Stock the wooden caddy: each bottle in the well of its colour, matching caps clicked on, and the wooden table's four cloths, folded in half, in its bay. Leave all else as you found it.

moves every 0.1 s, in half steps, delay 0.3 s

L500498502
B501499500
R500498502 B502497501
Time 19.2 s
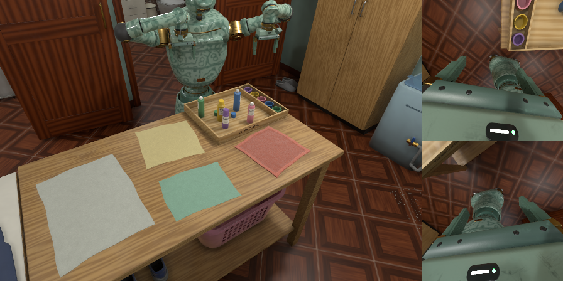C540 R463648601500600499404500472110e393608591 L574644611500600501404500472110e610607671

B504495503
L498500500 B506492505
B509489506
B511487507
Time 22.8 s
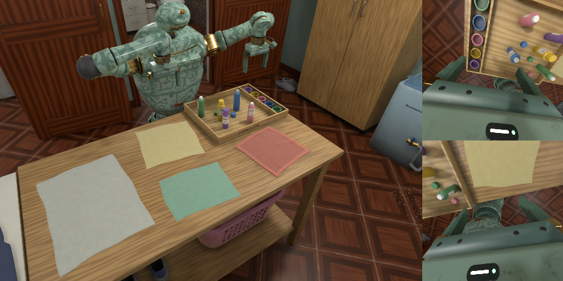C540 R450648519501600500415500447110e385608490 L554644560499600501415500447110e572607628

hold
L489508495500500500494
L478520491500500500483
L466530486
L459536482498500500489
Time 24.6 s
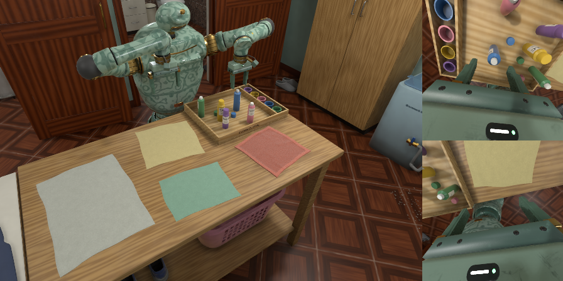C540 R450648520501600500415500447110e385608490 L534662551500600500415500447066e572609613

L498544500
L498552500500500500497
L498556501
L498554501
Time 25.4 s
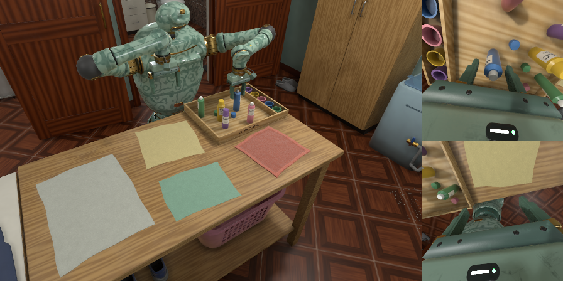C540 R450648520501600500415500447110e385608490 L534678551500600500415500447058e574617611

L500498502
hold
hold
hold
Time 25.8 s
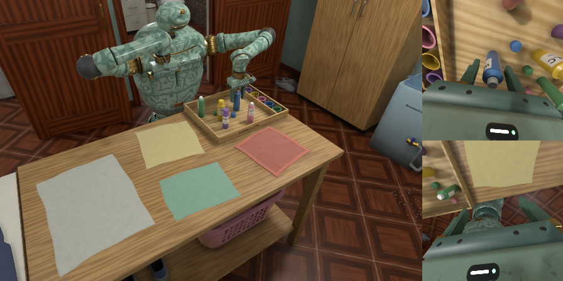C540 R450648520501600500415500447110e385608490 L534681551500600500415500447055e574620610

L500498500500500500496
hold
L498500500500500500496
L498500501
L500500502500500500496
hold
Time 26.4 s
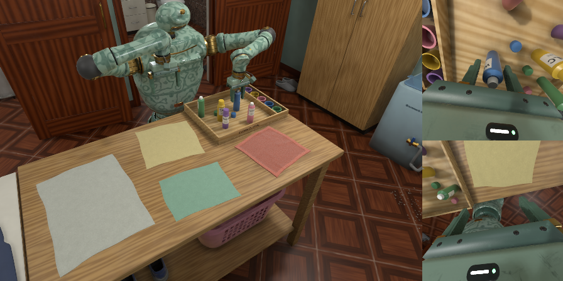C540 R450648520501600500415500447110e385608490 L534681551500600500415500447051e574619610

L500498500500500500496
hold
L500498502498500500496
hold
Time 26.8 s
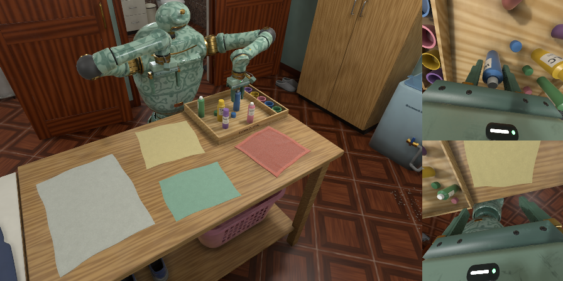C540 R450648520501600500415500447110e385608490 L534681551500600500415500447043e574620610

L500500502500500500496
hold
L498500500500500500496
hold
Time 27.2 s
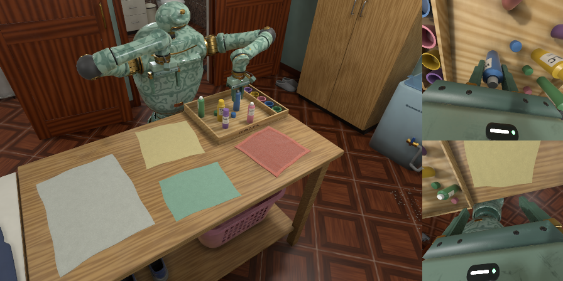C540 R450648520501600500415500447110e385608490 L534681551500600500415500447035e574620611

hold
hold
L504470501
L508440502
L510428502
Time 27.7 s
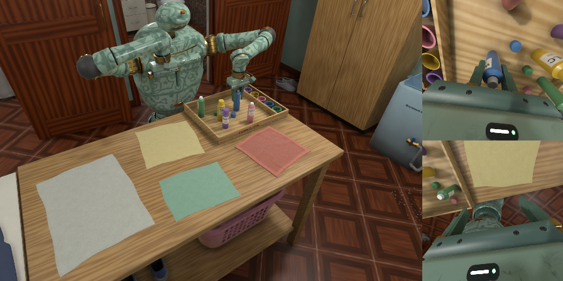C540 R450648520501600500415500447110e385608490 L533681551500600500415500447034e574620610

L514436503
L524458504
L532480503
L544492506
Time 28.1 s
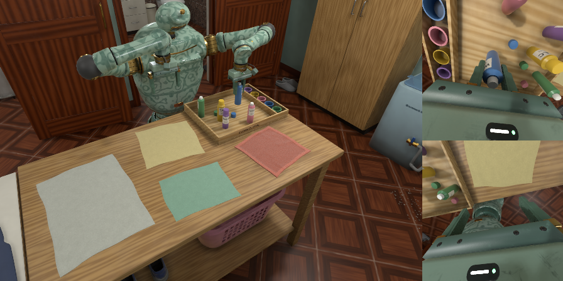C540 R450648520501600500415500447110e385608490 L535670551500600500415500447034e573615613

L554494506
L562496506
L570496508
L574496509
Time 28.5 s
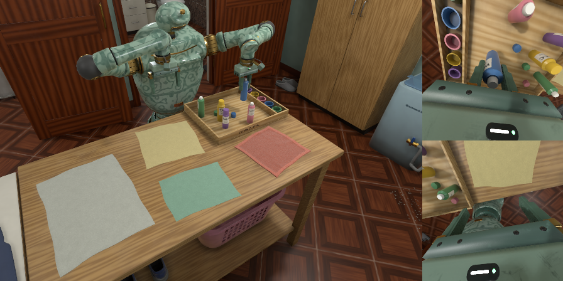C540 R450648520501600500415500447110e385608490 L543665552500600500415500447034e574613617

L574496509
L572498509
L570500508
L568512508
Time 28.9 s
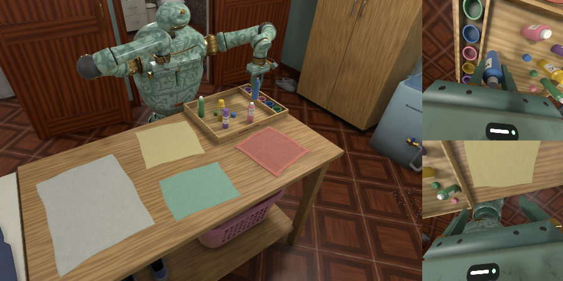C540 R450648520501600500415500447110e385608490 L558665553499600500415499447034e575617623

L560524506
L536518504
L512506503
hold
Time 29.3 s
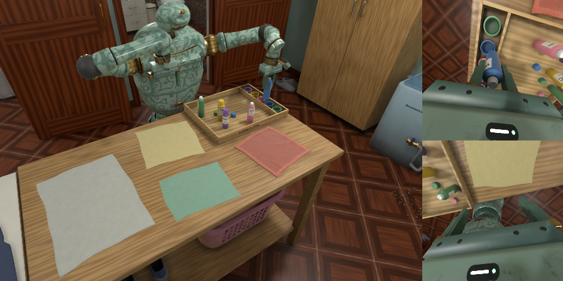C540 R450648520501600500415500447110e385608490 L573667555499600500415499447034e576620627

hold
hold
hold
L498496500
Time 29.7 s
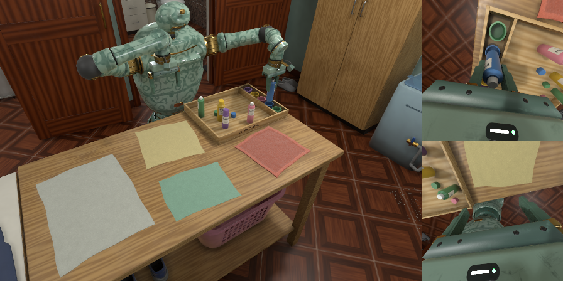C540 R450648520501600500415500447110e385608490 L577669555500600500415500447034e577622627

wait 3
L498502501
L498508501
L500514502
L500518500
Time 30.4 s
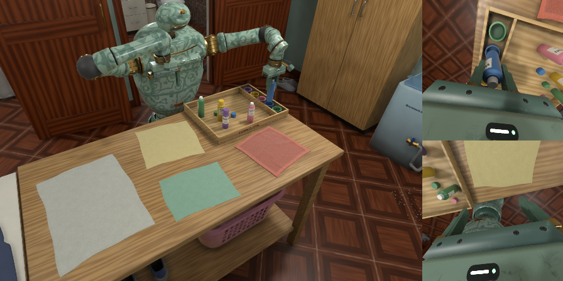C540 R450648520501600500415500447110e385608490 L577669555500600500415500447034e577622627

L500520500
L500522500
L500522502
L500522502
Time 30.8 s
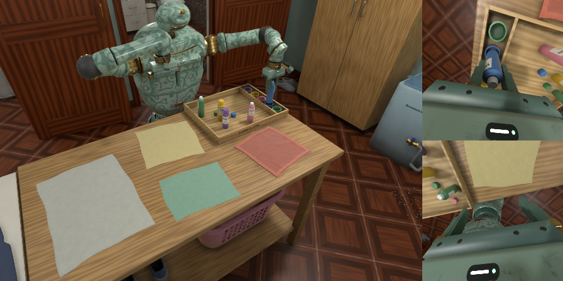C540 R450648520501600500415500447110e385608490 L576672555500600500415500447034e577623627

L498520500
L498518500
L498514500
L500510502
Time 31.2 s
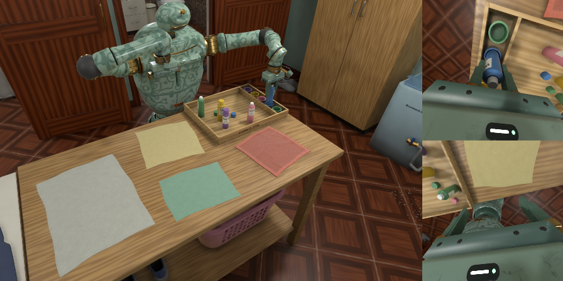C540 R450648520501600500415500447110e385608490 L577677555500600500415500447034e577625628

hold
hold
hold
L500498500502500500520
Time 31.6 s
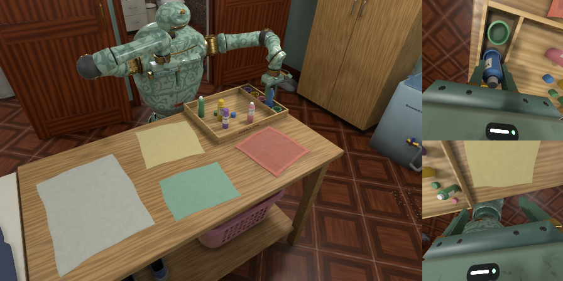C540 R450648520501600500415500447110e385608490 L576680555500600500415500447034e577627628

hold
hold
hold
hold
hold
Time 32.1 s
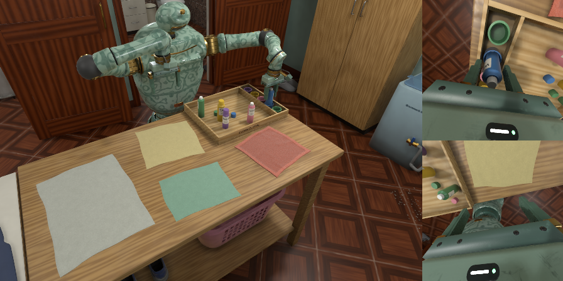C540 R450648520501600500415500447110e385608490 L577680555500600500415500447054e577627627

hold
hold
L498496501
L498478501
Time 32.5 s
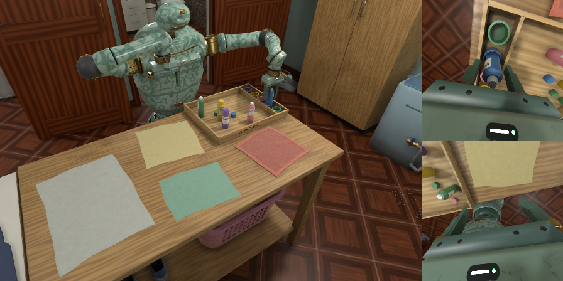C540 R450648520501600500415500447110e385608490 L577680555500600500415500447054e577627627

L500458502
L498442500
L498434500
L498440501
L498454500
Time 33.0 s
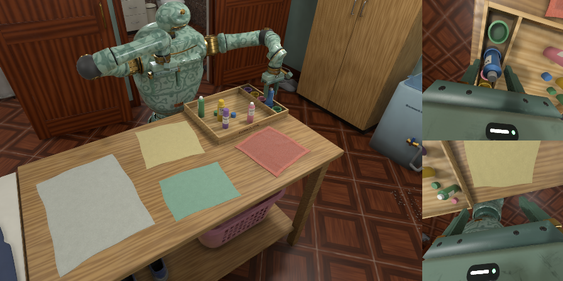C540 R450648520500600500415500447110e385608490 L576676555500600500415500447054e577625627

L491472494
L485486486
L473494473
L462496462
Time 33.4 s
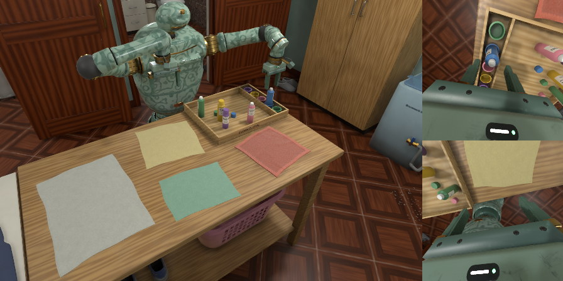C540 R450648520501600500415500447110e385608490 L576664555500600500415500447054e576620626

L453496454
L448496449498500500500
L447496444
L445496444
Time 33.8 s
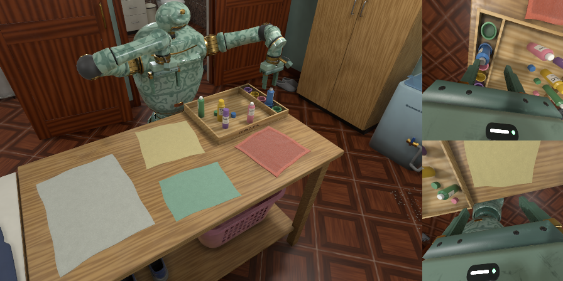C540 R450648520500600500415500447110e385608490 L571662549500600501415500447054e575617620

L450496449
L455498455
L460504460
L464510463
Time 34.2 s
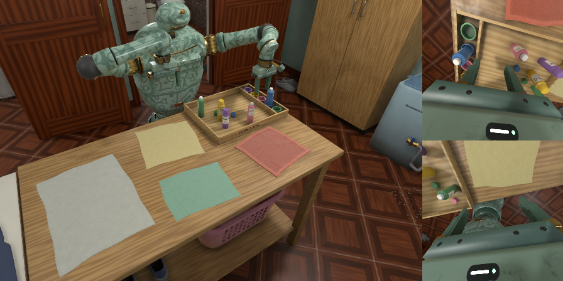C540 R450648520500600500415500447110e385608490 L560662537500600500415500447054e572614608

L468514468
L477514474
L487508487
hold
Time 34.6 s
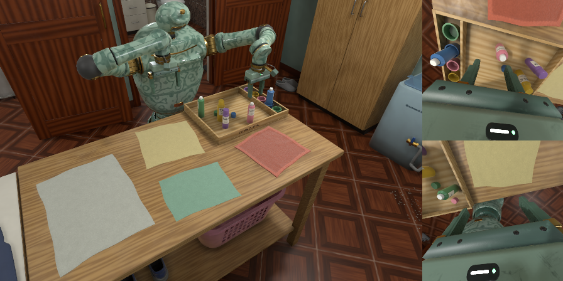C540 R450648520500600500415500447110e385608490 L551663528500600500415500447054e569613598

hold
hold
hold
hold
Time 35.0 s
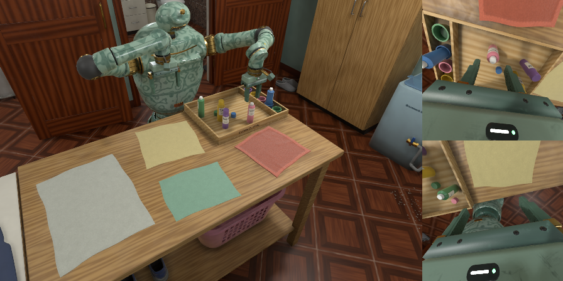C540 R450648520501600500415500447110e385608490 L548665525500600500415500447054e567613594

L500512500
L500526500
L500540500
L500548500
L500550498
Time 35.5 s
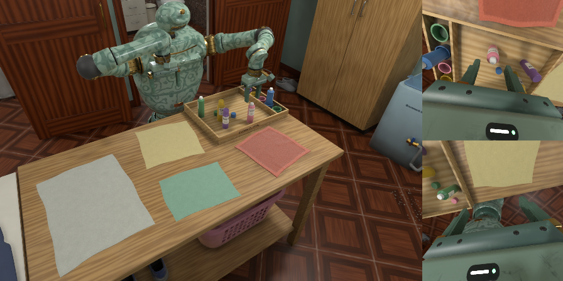C540 R450648520501600500415500447110e385608490 L548667525500600500415500447054e567614594

L500548498
L498540500
L498528500
L500516502
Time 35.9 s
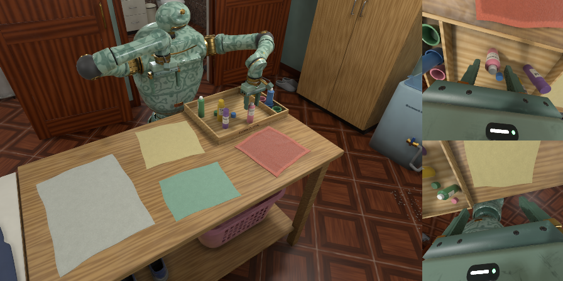C540 R450648520501600500415500447110e385608490 L548677524500600500415500447054e569619594

hold
hold
hold
L500498500500500500496
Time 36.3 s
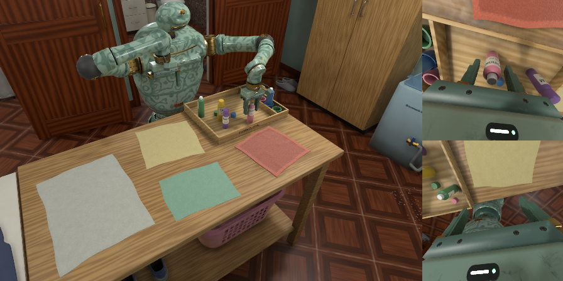C540 R450648520501600500415500447110e385608490 L548682524500600500415500447054e569623593

hold
L500498500500500500496
hold
L498498501500500500496
hold
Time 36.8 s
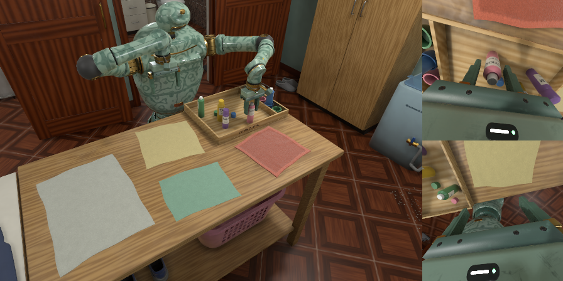C540 R450648520501600500415500447110e385608490 L548682524500600500415500447050e569623593

L500500502500500500496
hold
L500498500500500500496
hold
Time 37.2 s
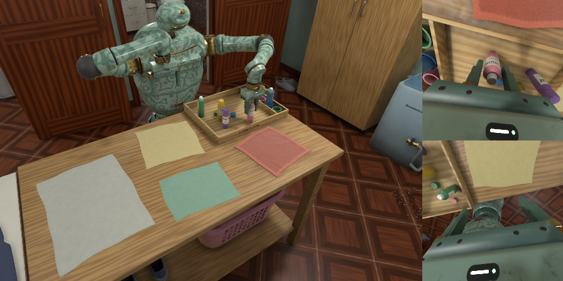C540 R450648520501600500415500447110e385608490 L548682524500600500415500447042e569623593

L498498501500500500496
L500500502
L500500502500500500496
hold
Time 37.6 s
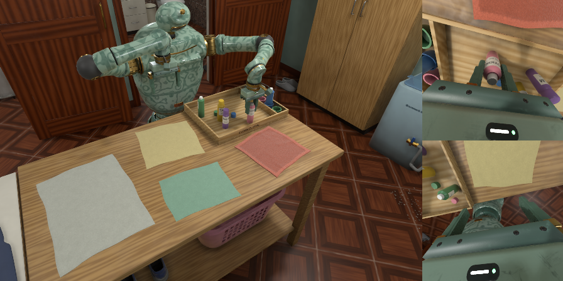C540 R450648520501600500415500447110e385608490 L548682524500600500415500447034e569623593

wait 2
L499472506
L499446512
L498434516
L497440520
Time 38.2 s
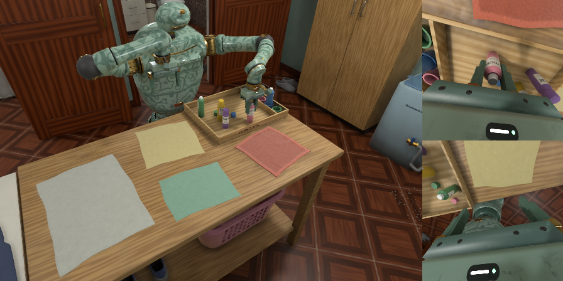C540 R450648520501600500415500447110e385608490 L548682524500600500415500447031e569623593

L500460527
L504478536
L507488549
L509490558
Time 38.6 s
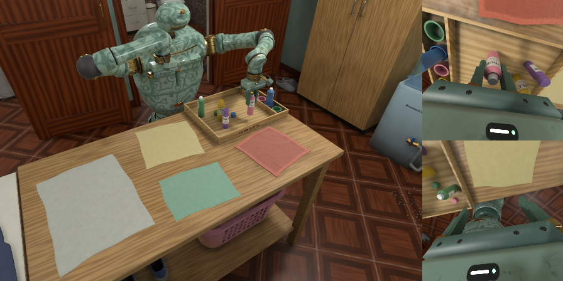C540 R450648520501600500415500447110e385608490 L548670527500600500415500447031e569616597

L514492565
L519492568
L522494571
L525494569
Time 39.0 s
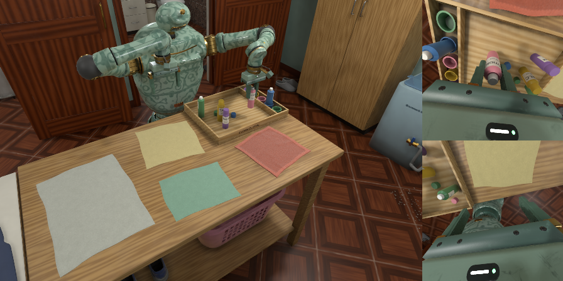C540 R450648520501600500415500447110e385608490 L549667537500600500415500447031e572615606

L531496563
L534500555
L543508553
L552514551
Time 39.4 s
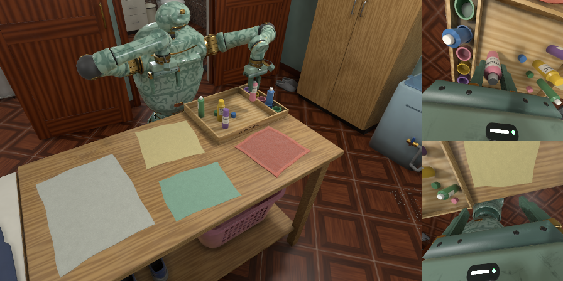C540 R450648520501600500415500447110e385608490 L554666551500600500415500447031e575616620

L549518544
L541520536
L524512520
L509502506
